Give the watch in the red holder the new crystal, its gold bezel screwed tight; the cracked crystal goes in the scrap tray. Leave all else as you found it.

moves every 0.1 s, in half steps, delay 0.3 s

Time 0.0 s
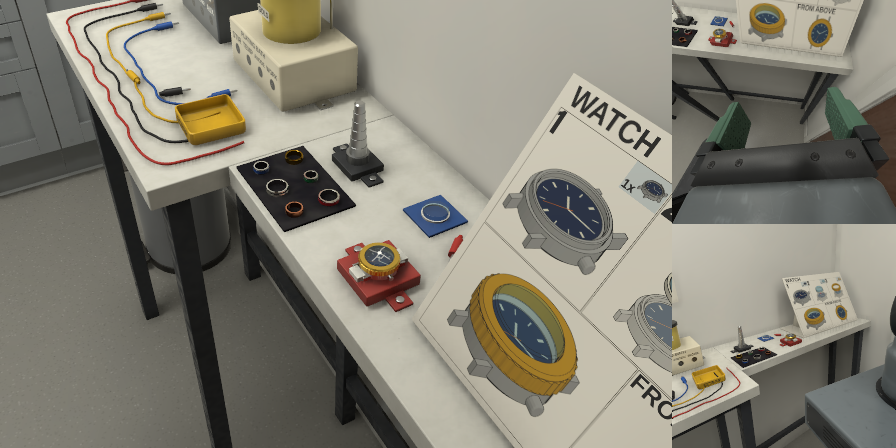C542 R470590281576539551562477425094e403513310

hold
R504504507501498504500
R510508520503492510497
R519516544504486520500
R529524566503480532494
R539530586501474541500
R546530601499472546497
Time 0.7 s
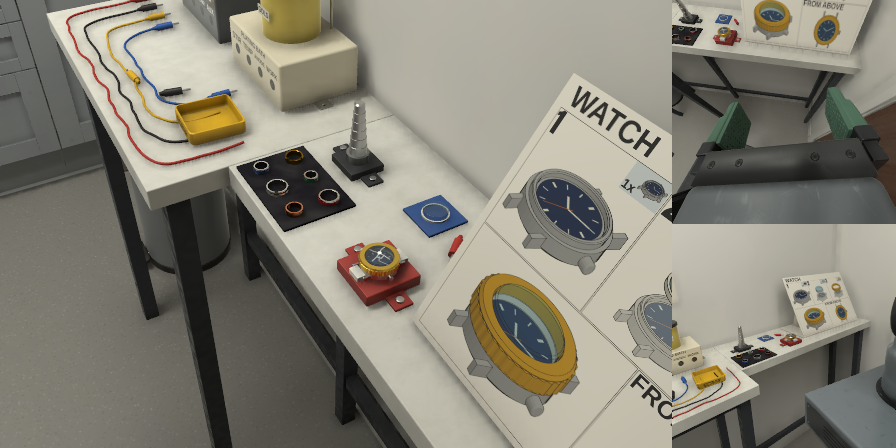C542 R471591284572542555566482427092e404513310

R548530609493472550500
R548528611489474547497
R548526609483478542500
R547524607478480540500
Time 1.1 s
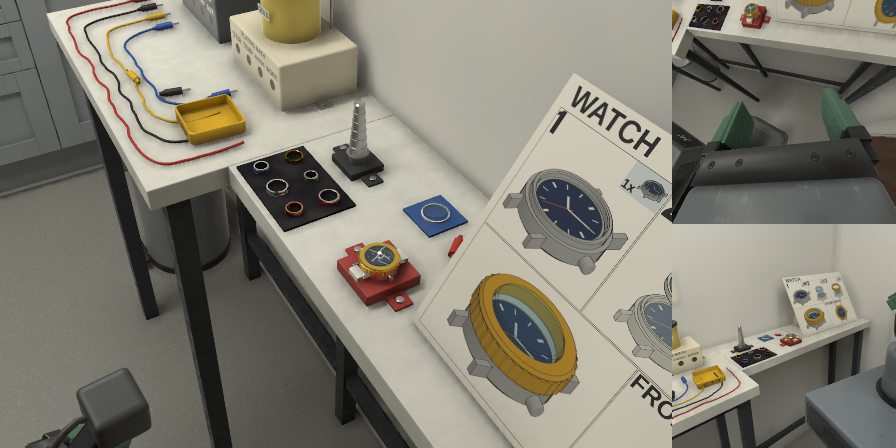C542 R480598304544561566581506441085e411512316

R548522609473482535500
R548522609468486528495
R547522607467488522500
R547522607466488518497
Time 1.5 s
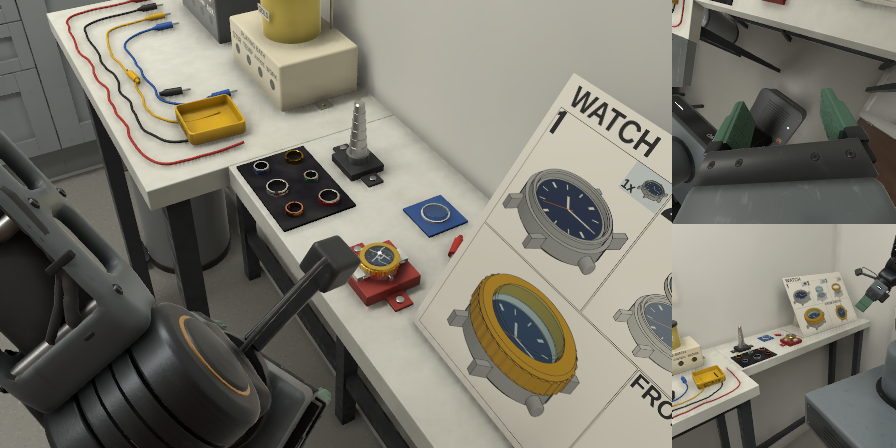C542 R491603328510579561585525453082e422514326

R547526607466490512500
R547530607466492504497
R547534605466492497500
R546540601467492493500
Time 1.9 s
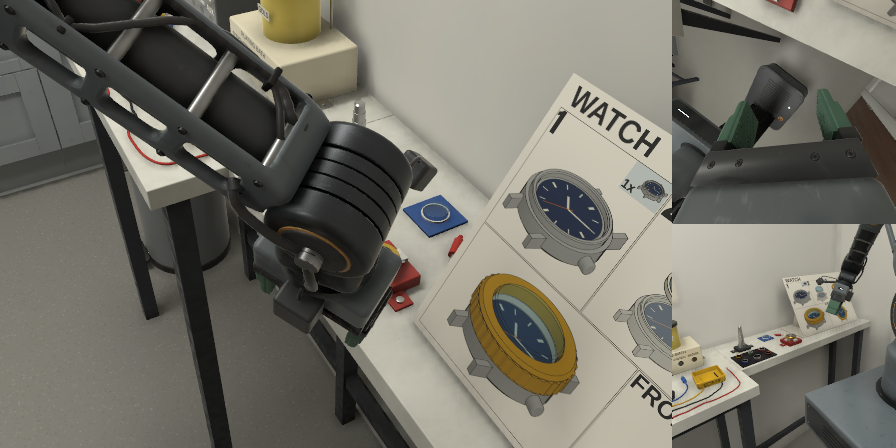C542 R502609354490593535585526455074e435519343

R542546594469494488500
R538546581475494486497
R527538559482496488500
R517530537489498491500
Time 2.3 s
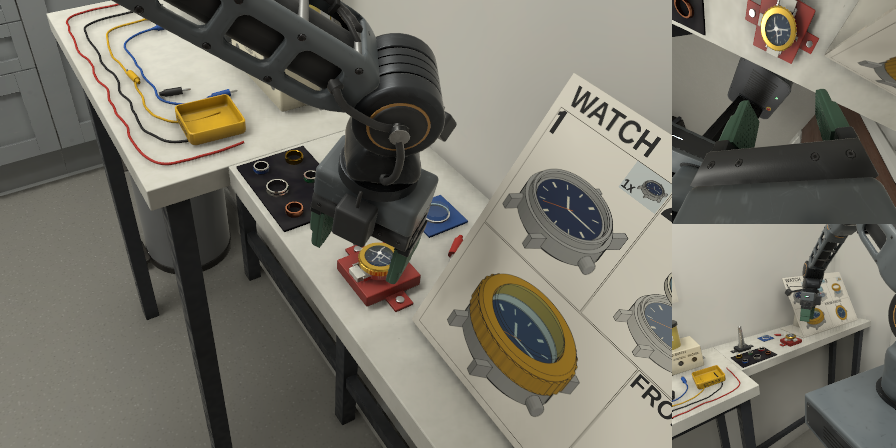C542 R511617374492599513588513455071e441525354

R509518518494498493500
hold
R500502500
hold
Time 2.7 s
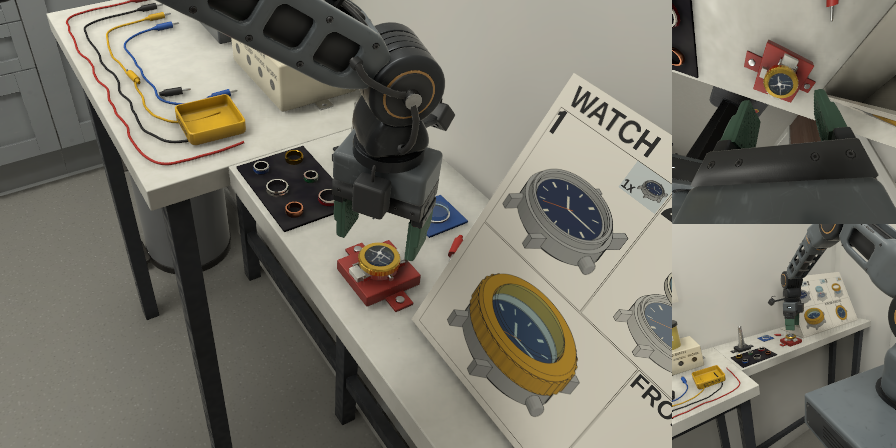C542 R516624386499600500590501456068e445533364

R499500498500500500494
R498508501
R498522507500500500490
R498534509
R500540506
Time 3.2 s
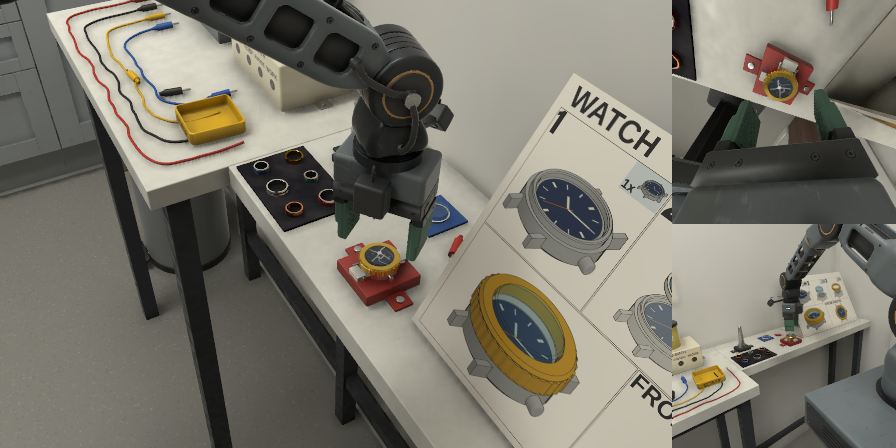C542 R516625386500600500590500457068e445533365

R499534502
R501520502
R500510500
hold
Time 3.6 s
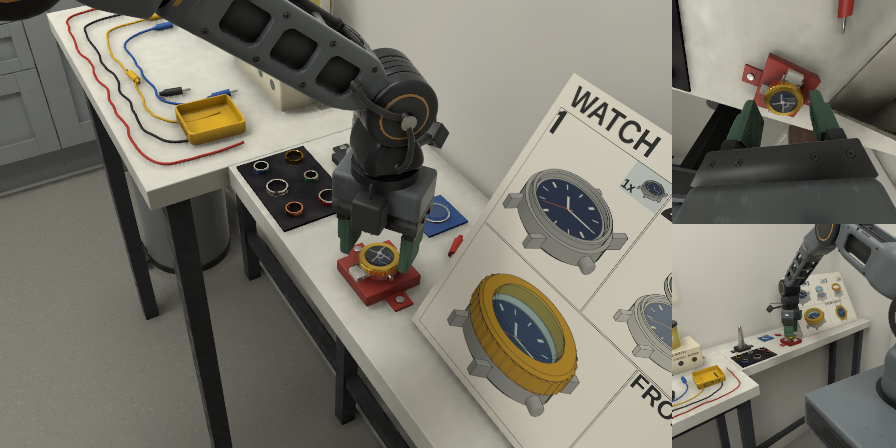C542 R516632387500600500590500457058e447536366

hold
R500500500500502500460
R500500500500500500460
R500500500500500500460
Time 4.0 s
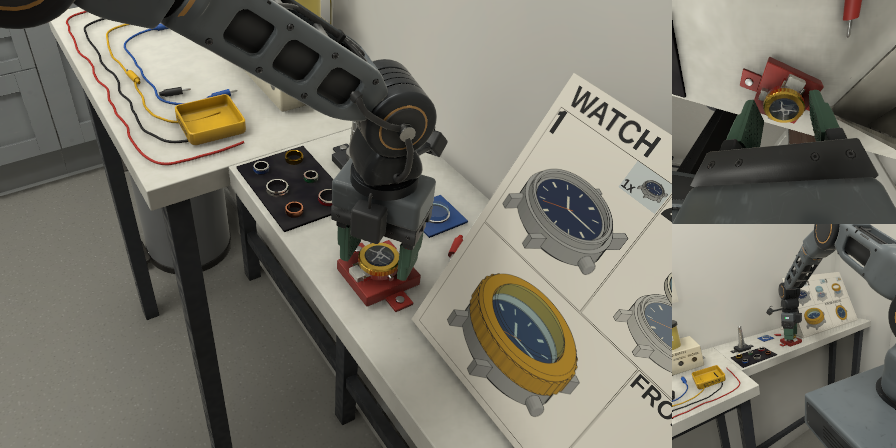C542 R516634387500600500590500457058e448538366

hold
hold
R500498500500500500460
R500498500500500500490
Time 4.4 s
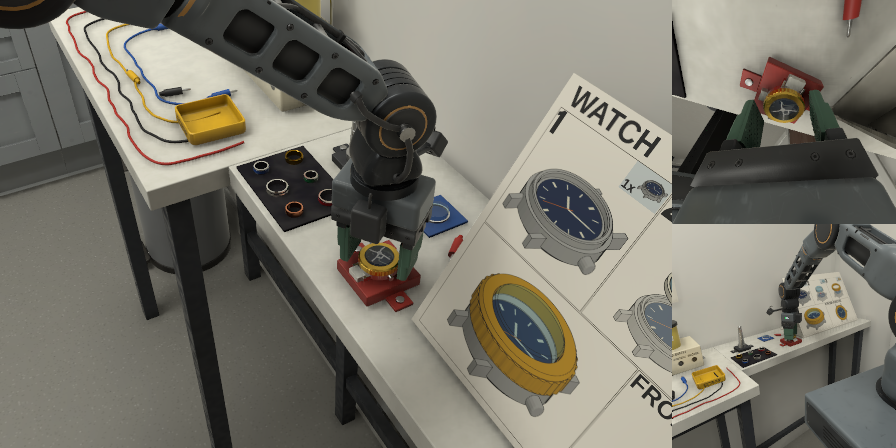C542 R516634387500600500590500456051e448538366

R500500500500500500490
R500500500500500500490
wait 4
R500498500500472500500
R500498500500442500500
R500500500500412500500
R500500500500392500500
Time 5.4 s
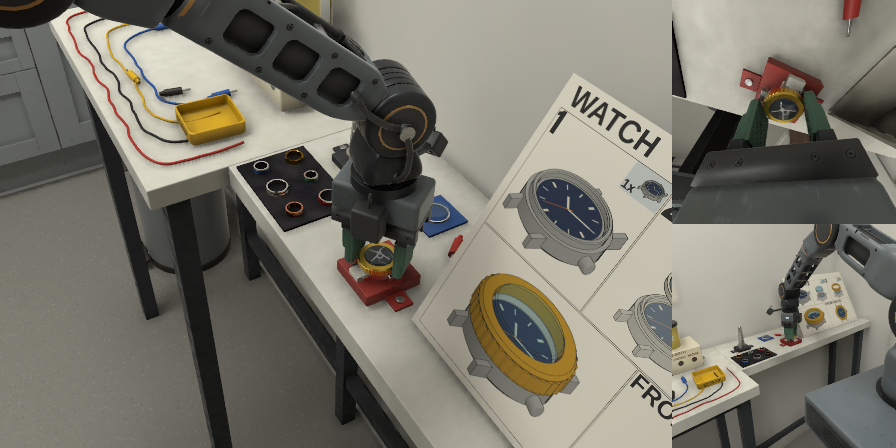C542 R516634387500600500590500456046e448538366

R500500500500384500500
R498500501501382502500
R498500501501382502500
R498500501500382500500
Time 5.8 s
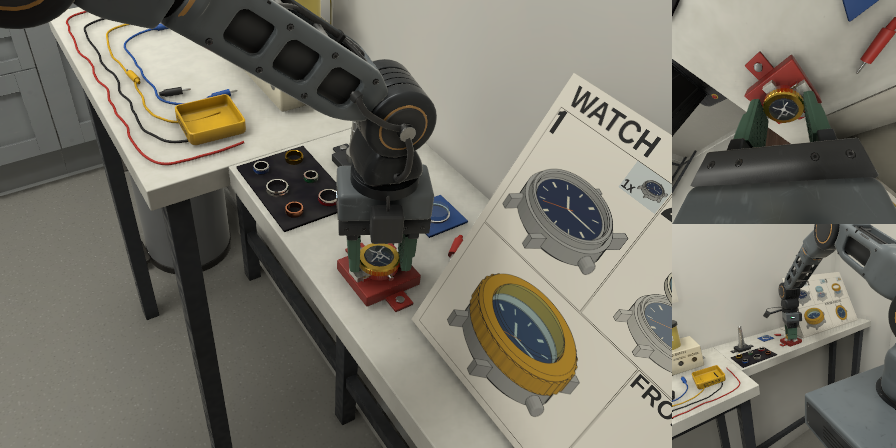C542 R516634387500600500599500515046e448538366

R498500501500384500500
R498500501501382502500
R498500499499382502500
R498500499500384500500
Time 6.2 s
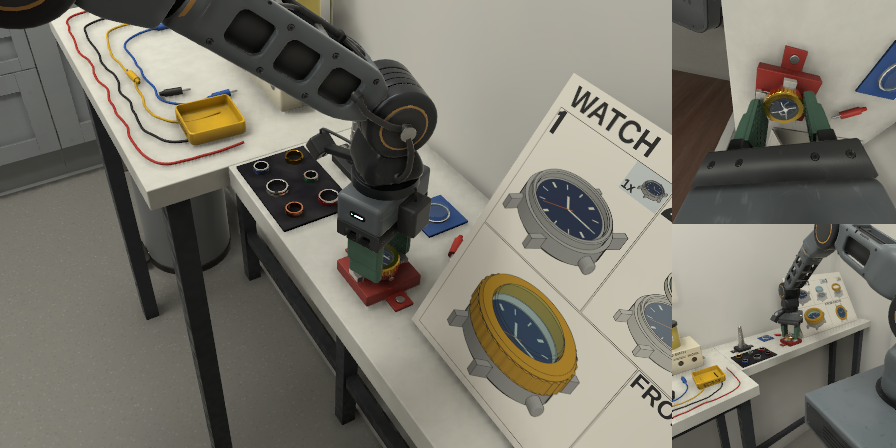C542 R516634388501600500551500586046e448538366

R498500499500382500500
R498500499498382501500
R498500499498384501500
R497500497500382500500
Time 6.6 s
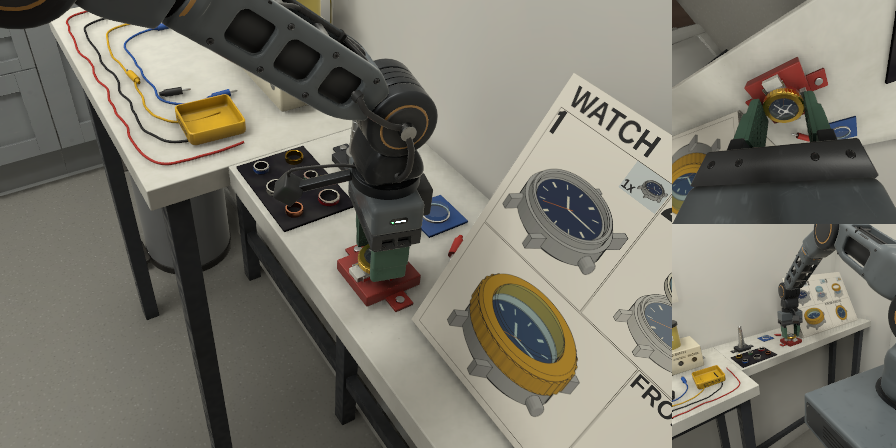C542 R516634388500600500466500594046e448538366

R497500497500382500500
R499500496498382501500
R499500498498384501500
R499500498498386501500
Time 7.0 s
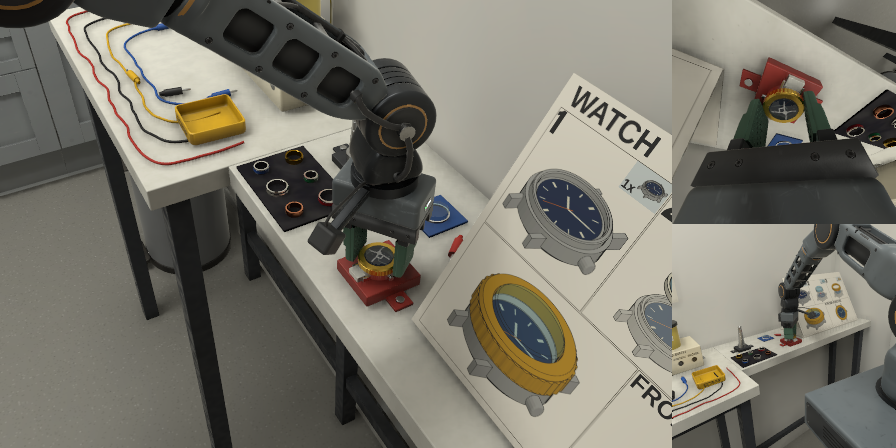C542 R516634388501600501406500533046e448538366

R499500498500404500500
R499500498500426500510
R499500498500460500509
hold
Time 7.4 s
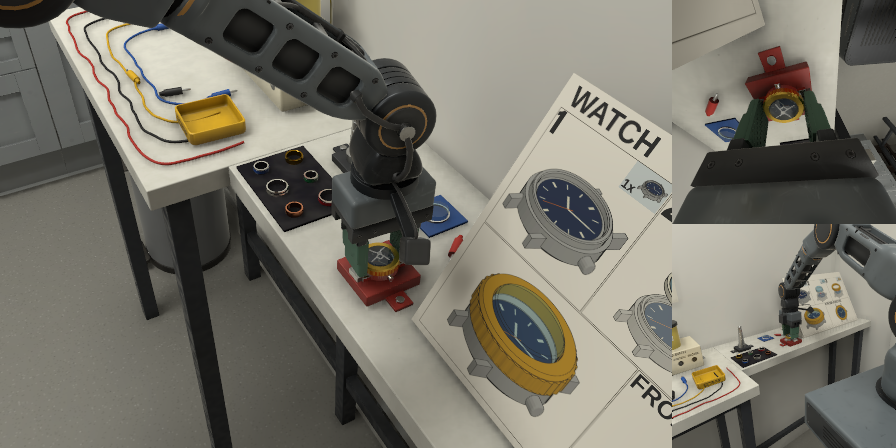C542 R516634388500600500414500450046e448538367

hold
R501500498500500500500
hold
hold
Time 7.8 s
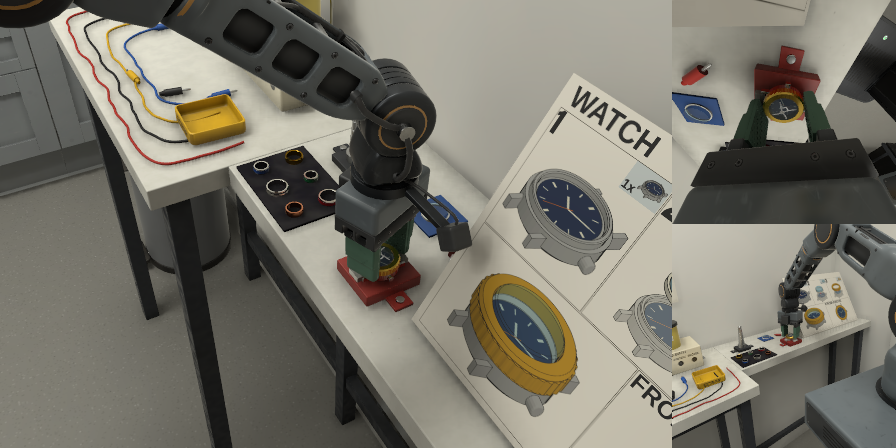C542 R516634388500600500436500423046e448538366

hold
R500500500500528500500
R500500500500558500500
R500500500500586500500
